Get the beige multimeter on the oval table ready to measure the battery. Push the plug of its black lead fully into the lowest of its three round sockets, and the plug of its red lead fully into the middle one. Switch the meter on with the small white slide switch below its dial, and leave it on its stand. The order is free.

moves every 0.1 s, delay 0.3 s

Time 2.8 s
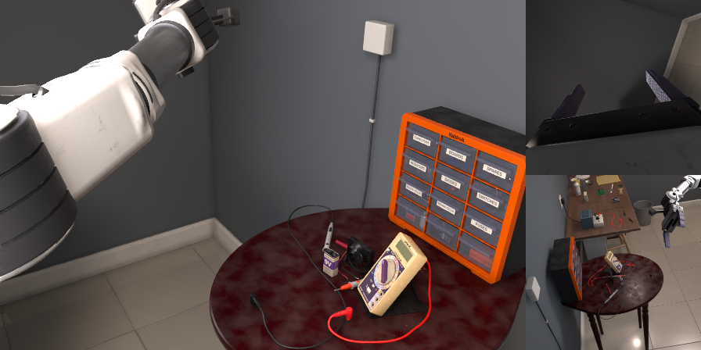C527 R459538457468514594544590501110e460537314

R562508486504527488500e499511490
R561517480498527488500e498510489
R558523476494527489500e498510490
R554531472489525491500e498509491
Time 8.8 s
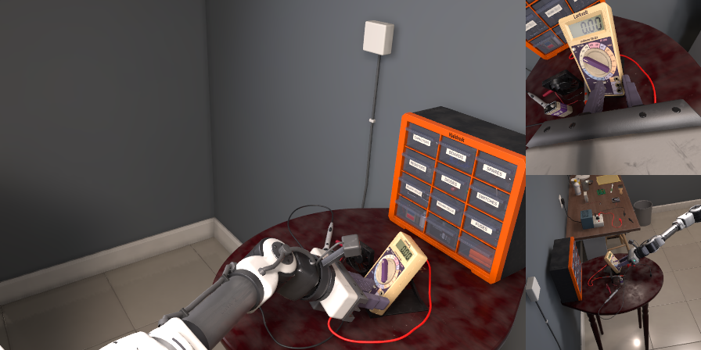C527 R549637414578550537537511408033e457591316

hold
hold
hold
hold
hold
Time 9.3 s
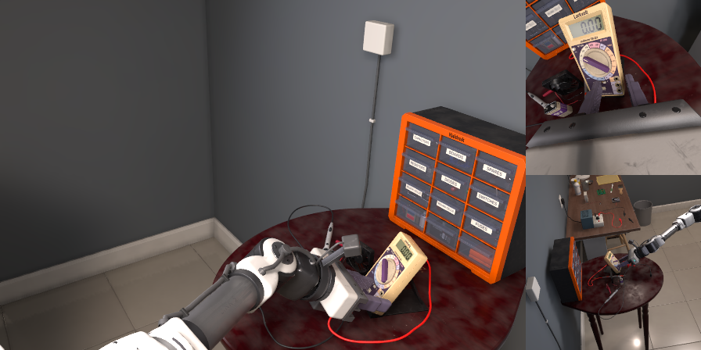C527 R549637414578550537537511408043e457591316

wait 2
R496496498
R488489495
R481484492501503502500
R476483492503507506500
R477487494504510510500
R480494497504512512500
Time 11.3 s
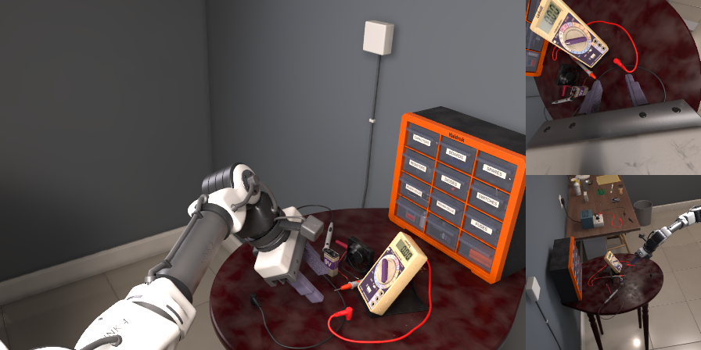C527 R524629410557581512474532409043e458591319

R484500502504513512500
R484500502505513512500
R483499502505513512500
R484499502505513513500
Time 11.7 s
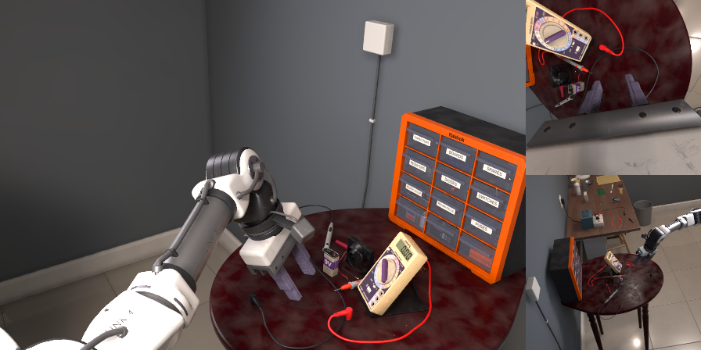C527 R517629411543590509452531418043e458593323

R484499502505513513503
R483499502504512512500
R483499502504512512500e498503504
R484499503505513512500e498503504
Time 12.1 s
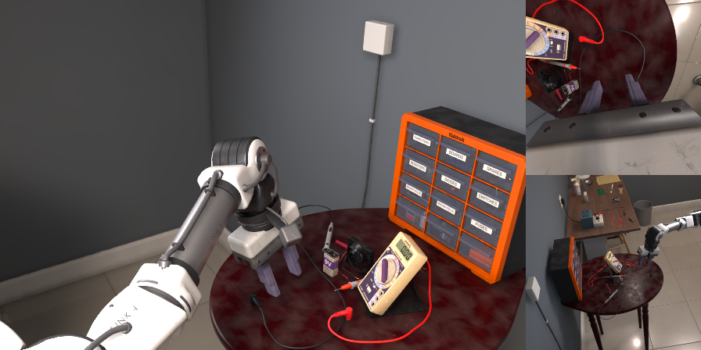C527 R509629412527596508431525432043e457595327

R485503503505513512500
R485510503504512511500
R489516502503508508500
R495520501502504504500
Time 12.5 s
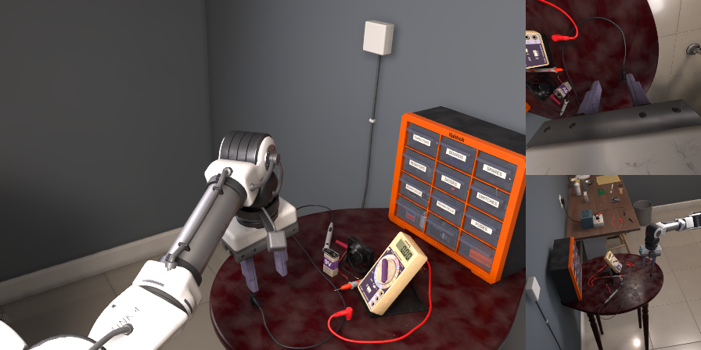C527 R502628412510599511416515448046e457597329

R499517500
R500509500
hold
hold
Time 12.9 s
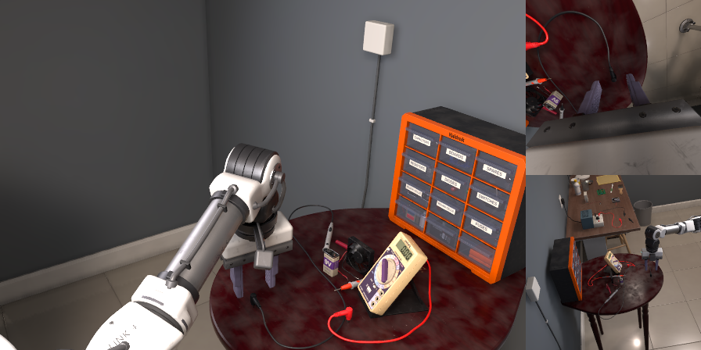C527 R498634413500599515409506460046e454602329

hold
hold
R501502502502498501484
R501505503505496503476
R501508504505496503500
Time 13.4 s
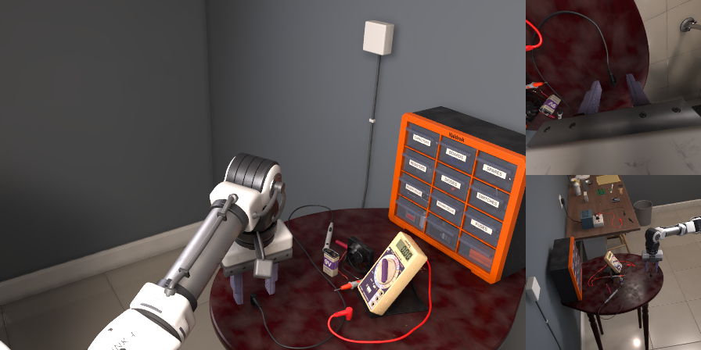C527 R498637413500599515409506460046e453603329

R500510504504497502474
R500510503
R500510502
hold
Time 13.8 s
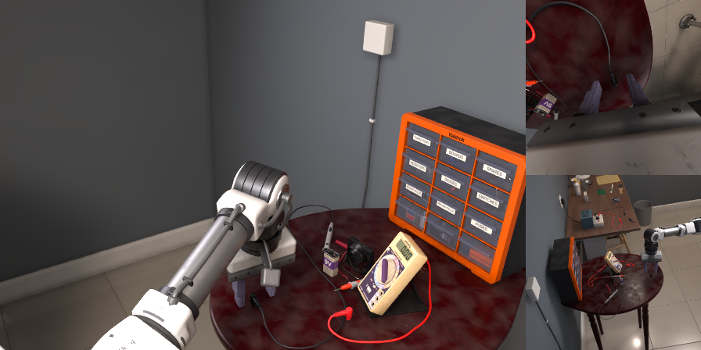C527 R498639415496598520410505456040e452605329

hold
R500500500
R500500500500500500480
hold
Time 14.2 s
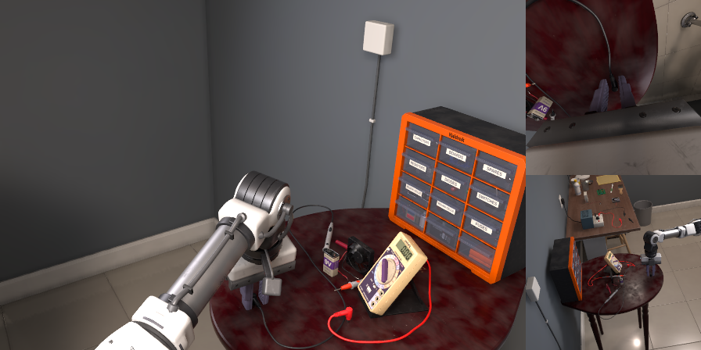C527 R498642415495598521411505455020e451606330

hold
hold
hold
hold
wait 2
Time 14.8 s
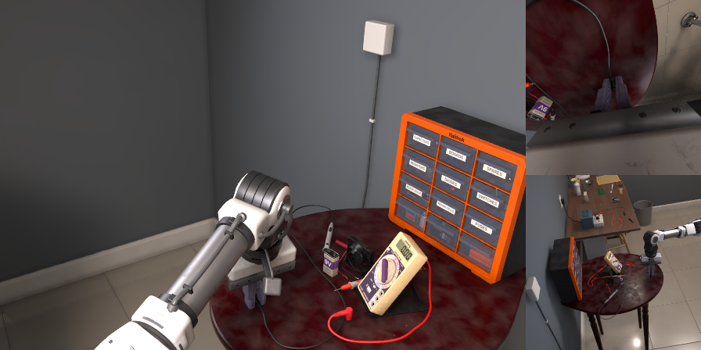C527 R498642415495598521411505455009e451606330

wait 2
R500494500
R500483500
R502475499499498498500
R506472498497494494500
R511478497494491491500
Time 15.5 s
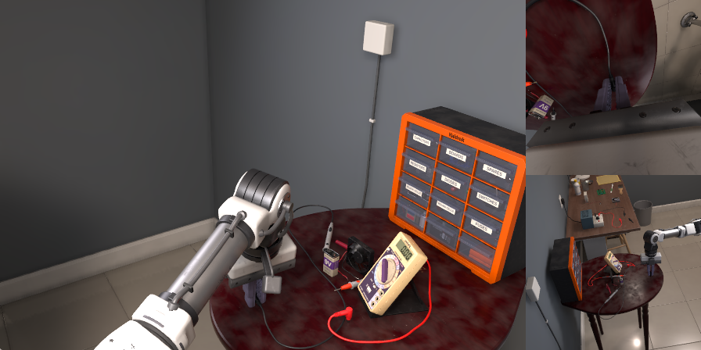C527 R498641415495598522411505455009e452606330

R514489496493490489500
R515497496493489488500
R515499496493489487500
R514499496493489487500
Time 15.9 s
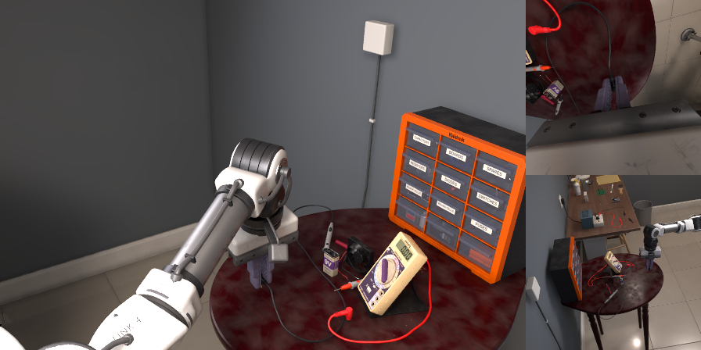C527 R501631414503599516416511446009e455600330

R514500496493488487500e504490494
R515500496493488487500
R515499496493489487500
R514499497493489487500
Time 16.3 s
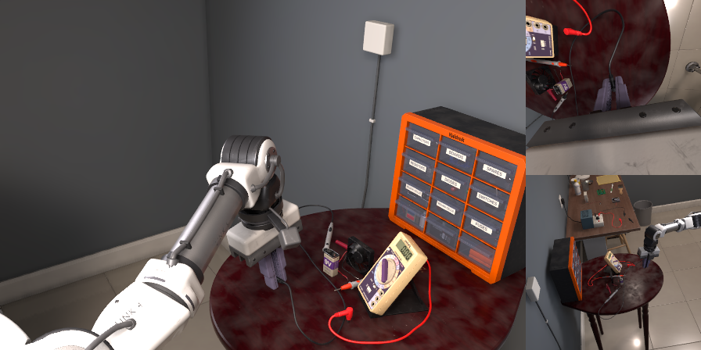C527 R507630413520598508430520432009e457596329

R514499497493489488500
R514499497493489488500
R515499497493488487500
R515499497493488487500
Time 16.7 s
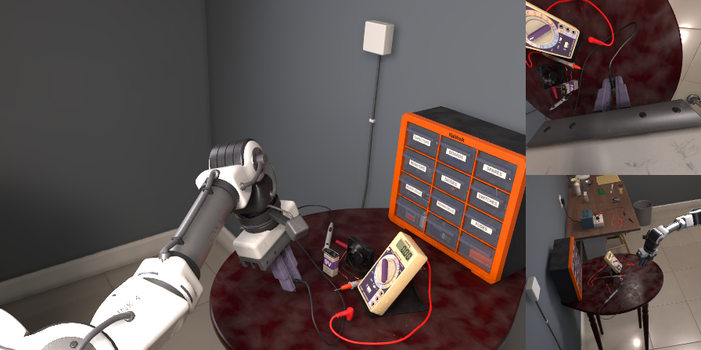C527 R513630412536593503445524420009e459592327

R514498498493489487500
R514498498493489487500
R514498498493489488500
R514498498493489488500
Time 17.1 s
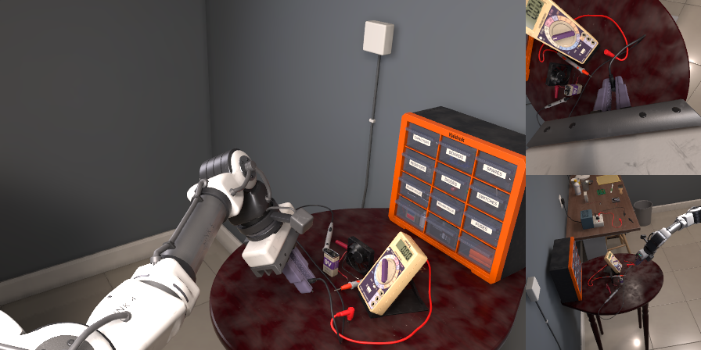C527 R520630410555584502467524408009e459590324

R514498498493488487500
R514498498493488487500
R513498498493489488500
R513498499493489488500
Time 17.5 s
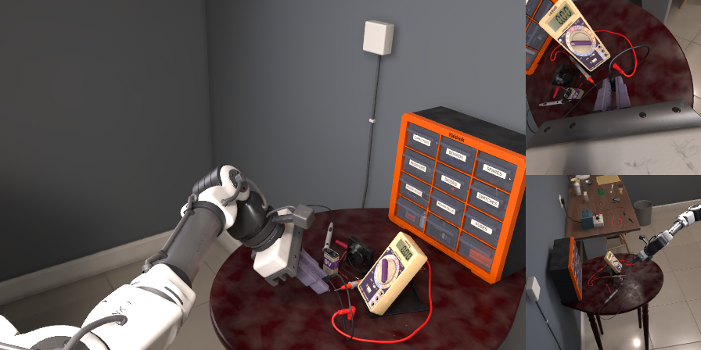C527 R527629410569572505488518402009e459588321

R514498499493488487500
R516502499494489488500
R518507500495491490500
R518512502497494494500
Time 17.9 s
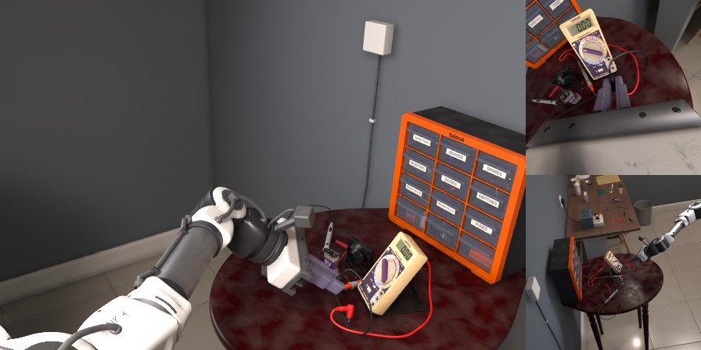C527 R532628409581558511508509401009e459586317

R516515503
R511512502500500499500
R505506501
R501501500500500500500
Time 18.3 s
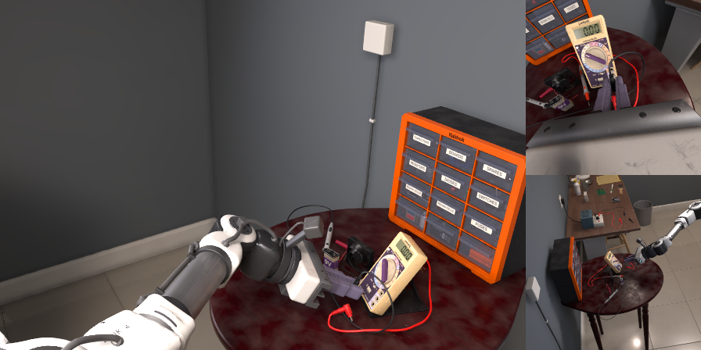C527 R540632410586549518520501402009e459586315

hold
hold
hold
hold
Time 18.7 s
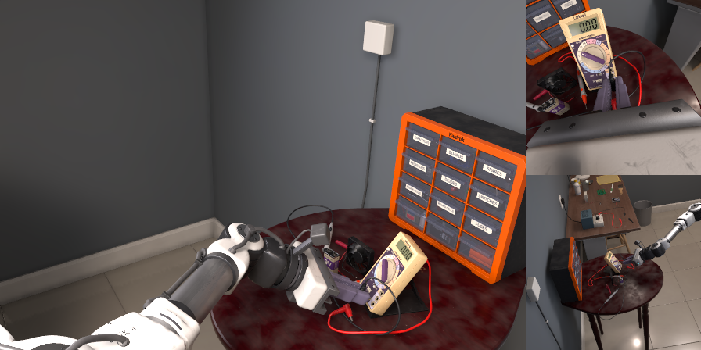C527 R542634410586548517519501402009e459588318

hold
R502502501
R503504503
R503504503
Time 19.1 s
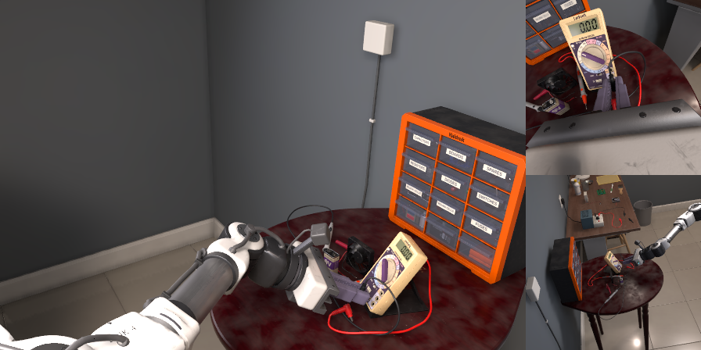C527 R542634410586548517519501402009e459587318

R503503501
R504502500
R504503500
R502503500
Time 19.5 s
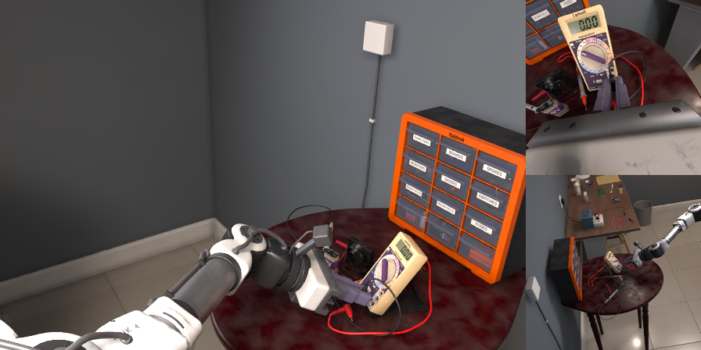C527 R543635411586548517519501402009e459588319

R500503500
R499503500
R499503500
R500502500
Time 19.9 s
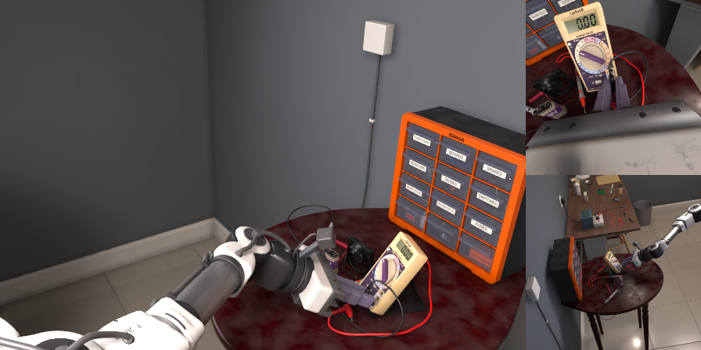C527 R545636411586548517519501402009e459588320

R500502500
R499502500
R499503500
hold
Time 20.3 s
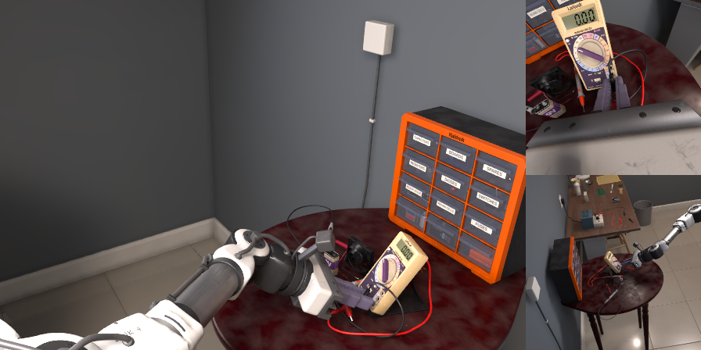C527 R544638411586548517519501402009e459589320

hold
hold
hold
hold
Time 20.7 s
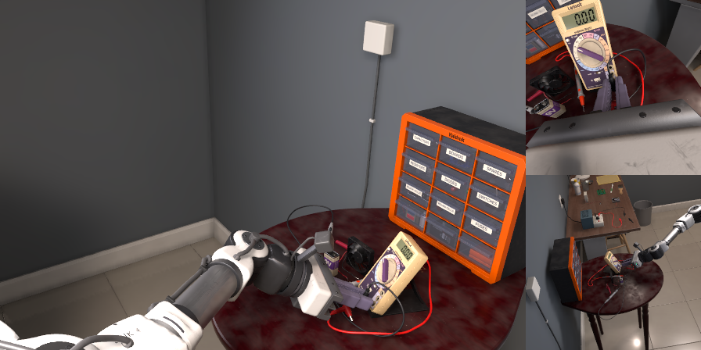C527 R544638411586548518519501402009e458589320

hold
hold
R501501500501500506500
R502499500502501510500
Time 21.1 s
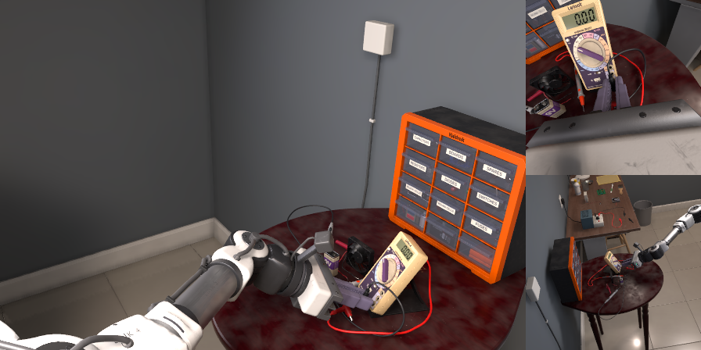C527 R544638411586547518519501402009e458589320

R502498500501501511500
R502498500499500511500e506484505
R502499500498500511500
R501499501498500510500
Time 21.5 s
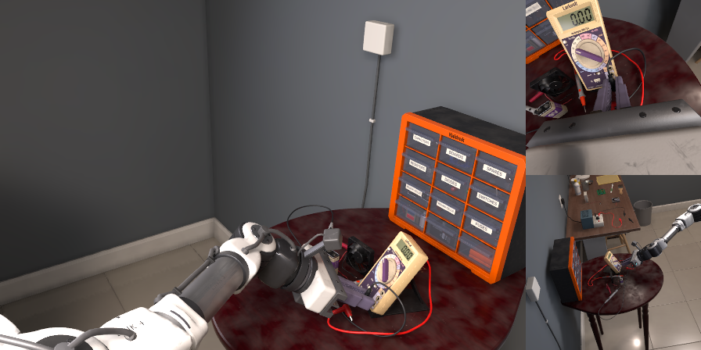C527 R545638411582555518518504402009e459588320

R502500501
R503501501500500500500
R502502501
R502502500502501500500
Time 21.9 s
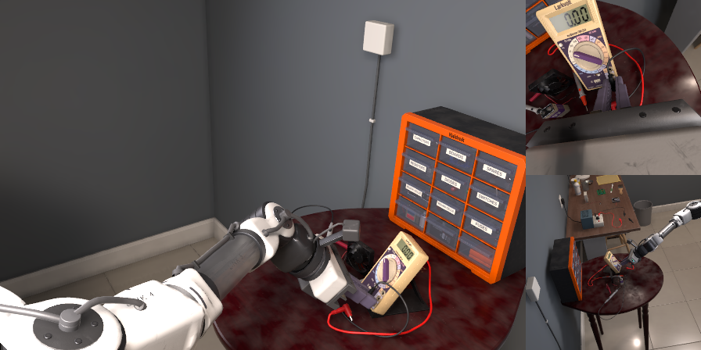C527 R545637411572567516518504402009e461582323

R501503500507504501500
R501503499512507502500
R500503499514508503500
R500503499514509503500
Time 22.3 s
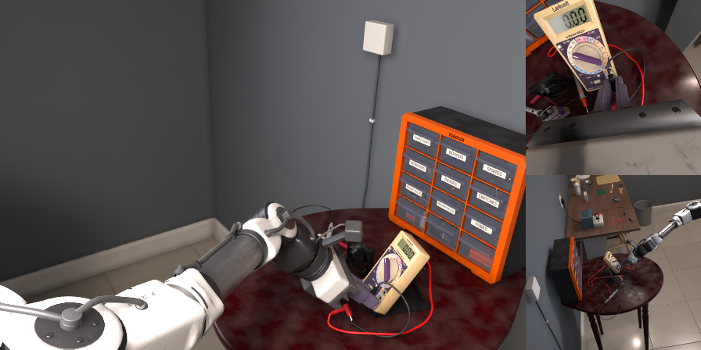C527 R546637412573566516516506402009e461582323

R500503499514509503500
R500504499515509504500
R500504498515509504500
R499504498515510504500
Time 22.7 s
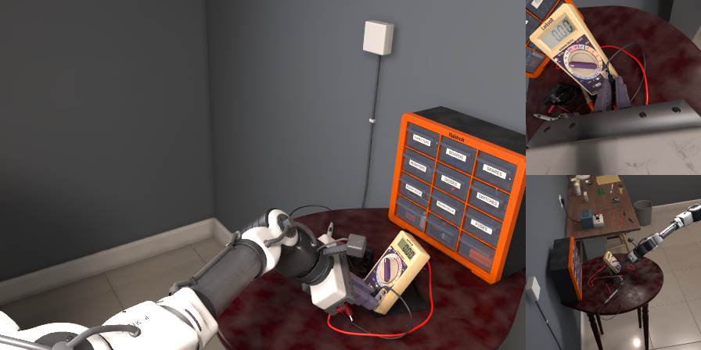C527 R546637411573565521504527404009e459587321

R499504498514510504500
R500505499514509504500
R500505499514509503500
R499505498515510503500
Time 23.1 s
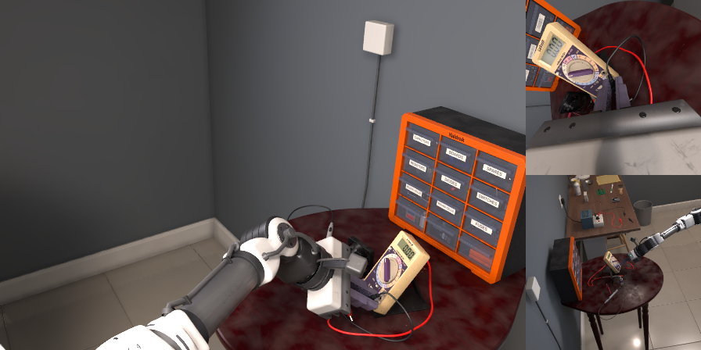C527 R546637411573563526489548413009e456594319

R499505498515510504500
R499505498514509504500
R499506499514509504500
R499506499514509504500
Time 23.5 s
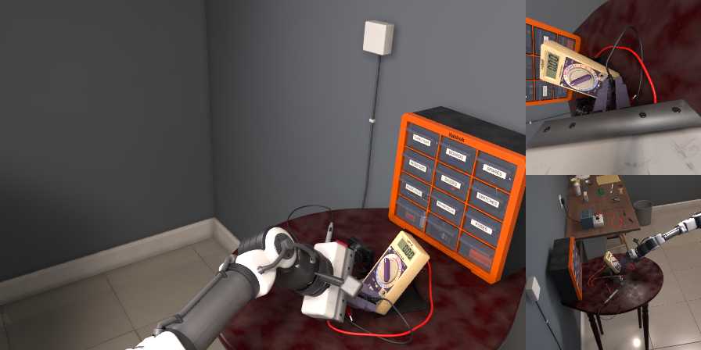C527 R546638411574560530476565428009e453601318

R499506499514509504500
R499506499514510505500
R499507499514510505500e492513503
R499507499514509504500e491513502
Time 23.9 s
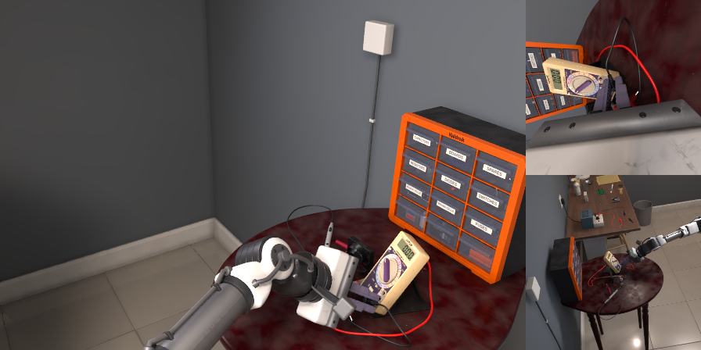C527 R546638411576556533465578447009e449608318

R499507499514509504500
R498508499513509505500
R498507499508506504500
R499507499
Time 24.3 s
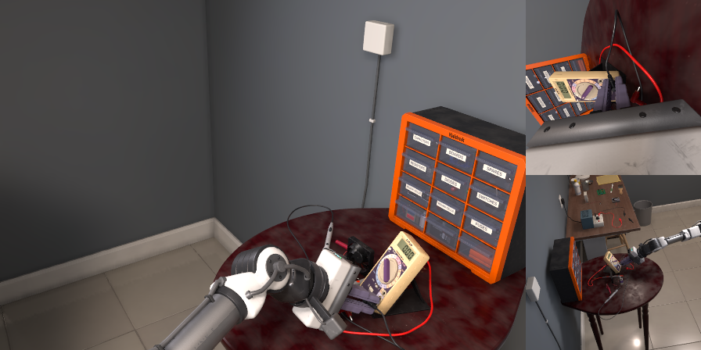C527 R546638411578552535456585471009e445614319

hold
hold
hold
hold
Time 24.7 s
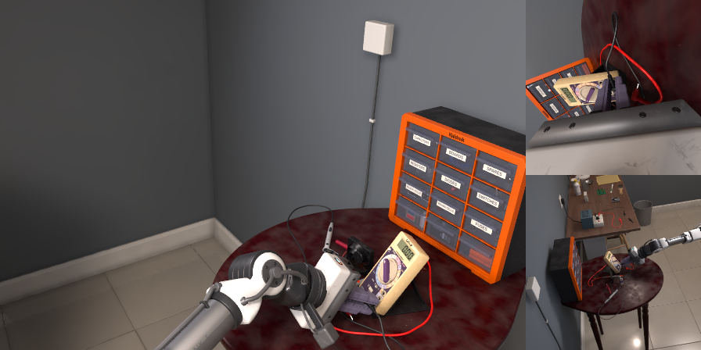C527 R546638410579550535453586483009e442618321

hold
hold
R500507499499500503500
R500507499499499504500
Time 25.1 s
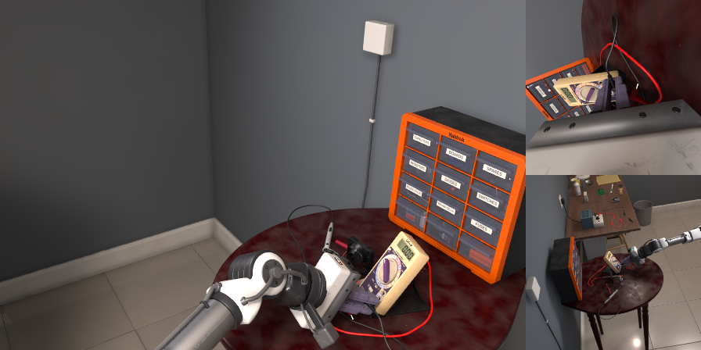C527 R546638410579550535453586483009e442618321

R501510500499500504500
R501512500
R501514500498500504500
R502516500
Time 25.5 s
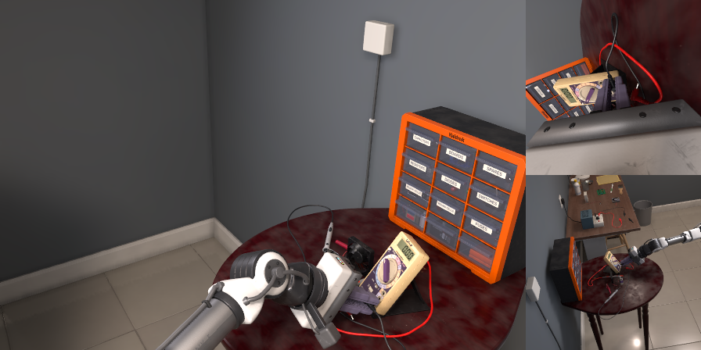C527 R546638410578551536451586483009e442617320

R503518501
R502519501498501505500
R501519501
R501521501498500505500
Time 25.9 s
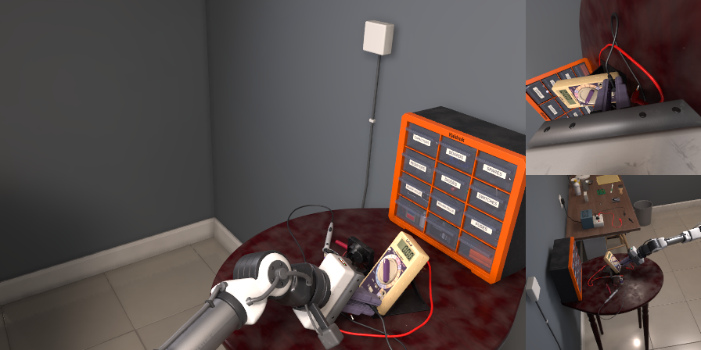C527 R547639411578551536451586483009e443616321

hold
hold
hold
hold
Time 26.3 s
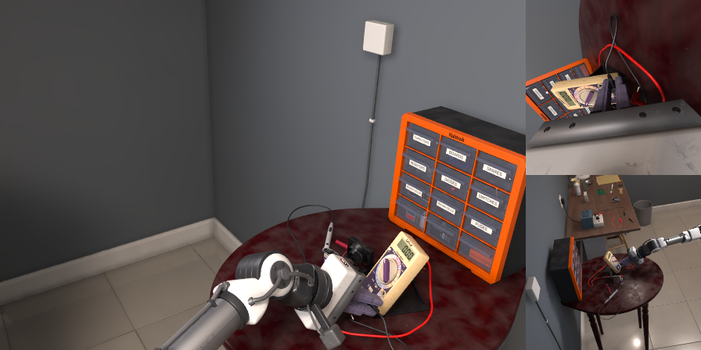C527 R548639411578552536451585483009e443616322

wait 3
R501515501499500502500
R501510500500500500500
R501504500500500501500
R501500500499500502510
R501499500499500501506
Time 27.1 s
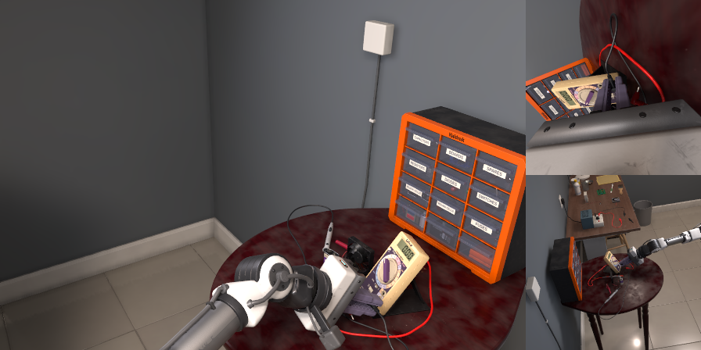C527 R548639411578550537452586484009e443617321

hold
hold
R500500499
hold
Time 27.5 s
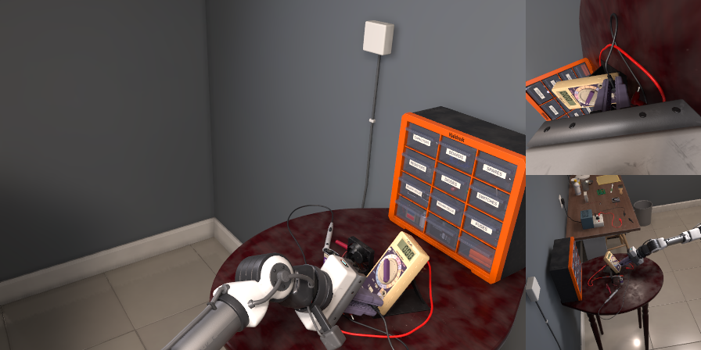C527 R548639411578551537452586484011e443617321

hold
hold
R498500500
R491495499
R484489497500500500513
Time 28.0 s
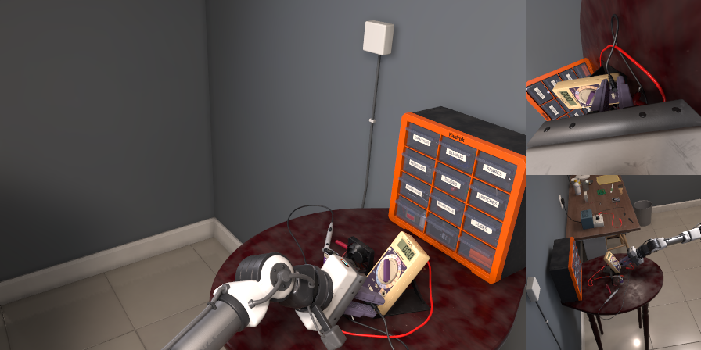C527 R548639411578551537452586484015e443617321

R477484495500502501500
R475482495501504502516
R482487497503509504500
R492493500504514506515
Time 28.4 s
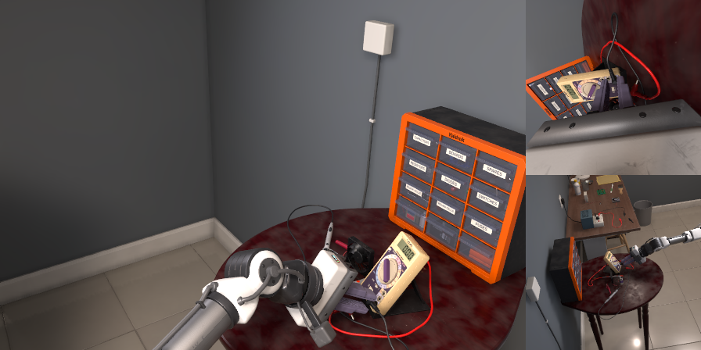C527 R543635409578551537452586484015e441618319

R497498502504516508500
R499499501504517508500
R500500501504517508500
R500500502504517507503
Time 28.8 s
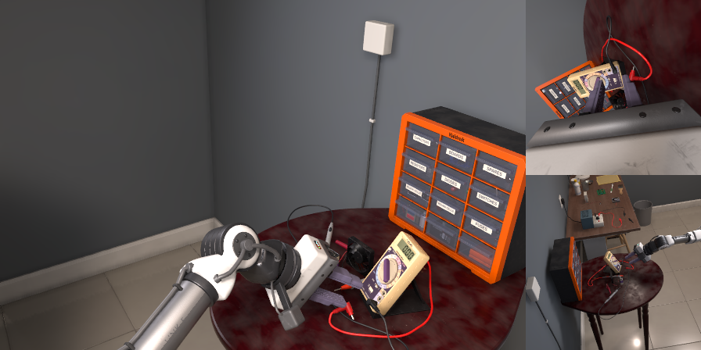C527 R537631409579555527444583495032e439621320

R499500502504517507500
R499499501505517508500e511489519
R499499501505517508500
R499500502504517507500
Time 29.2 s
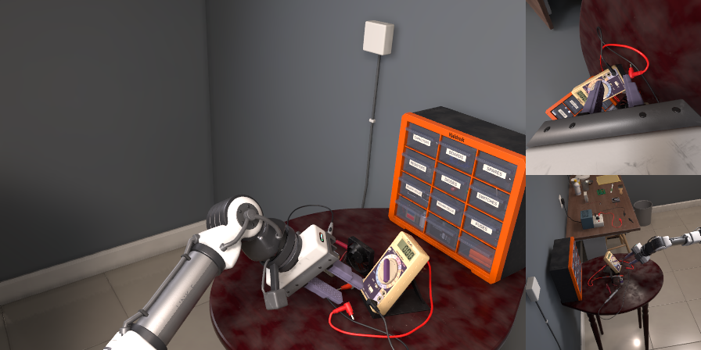C527 R536630409577563511436575516035e442619329

R498500503504517507500
R498500502504517508504
R498500502504516508500
R498500502505516508505
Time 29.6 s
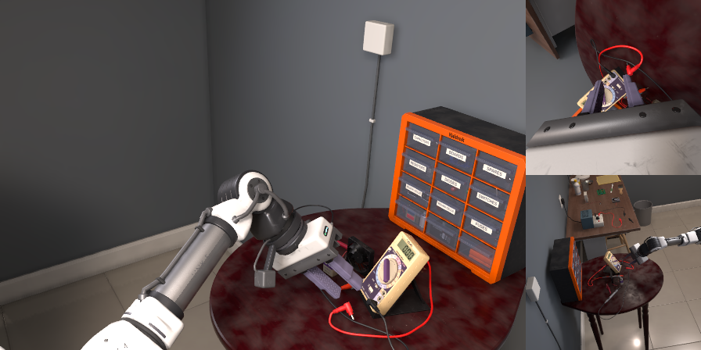C527 R536630410570572496434566538035e446614338

R498500502505517508500
R498500502504517507500
R497499503504516507500
R497499503504516508500
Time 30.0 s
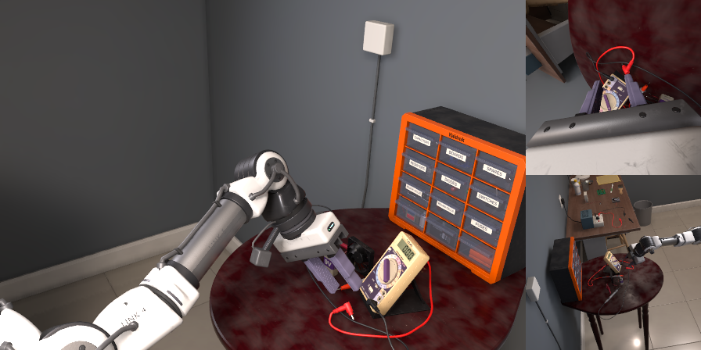C527 R535630411559579487438556555040e449609348

R497499503504517508500
R498499504505517507504
R497500504505517507500
R497501503504516508500
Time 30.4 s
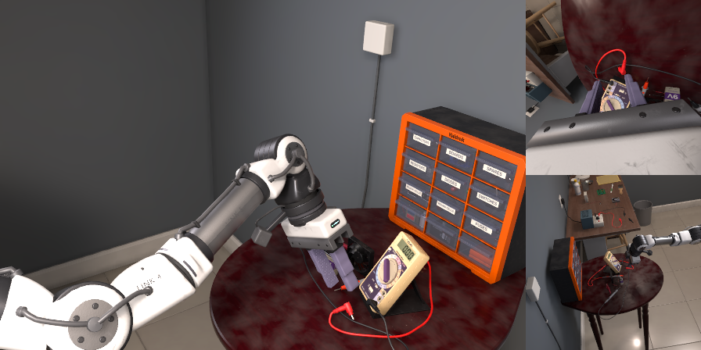C527 R534630412545587478448545573040e452602357

R498506504504515508500
R498512504504514506500
R498518502502509503500
R499521500
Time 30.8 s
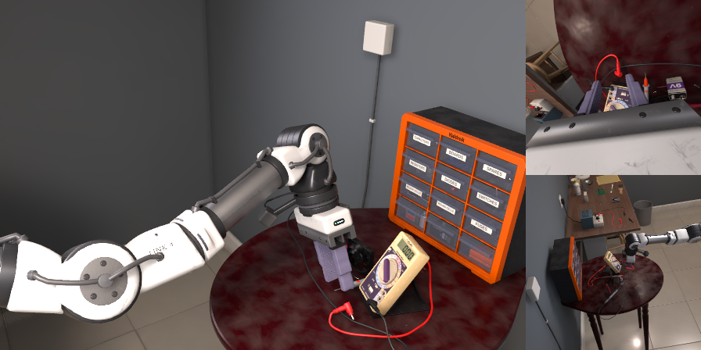C527 R533630413526593475466533588044e453594366

R500514500
hold
hold
hold
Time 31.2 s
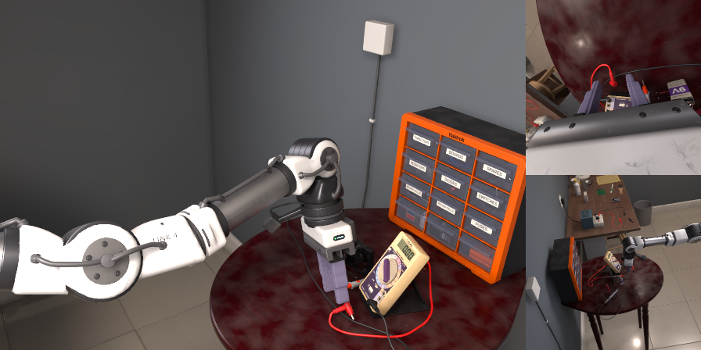C527 R532638414519595474475530592044e453590371

hold
R500504497501498501495
R500507494501496501500
R501508493500496500500
R501508495500497500500
